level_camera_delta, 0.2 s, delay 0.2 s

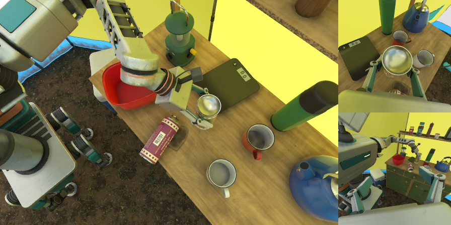R -555 357 -264, 41 29 86, 90 -29 -33, 144. L 79 582 199, 66 74 -16, -25 1 -97, 66. Camera 741, -7 94 32, 100 7 0

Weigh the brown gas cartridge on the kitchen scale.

R500500500500500500500 L558486586499477500490
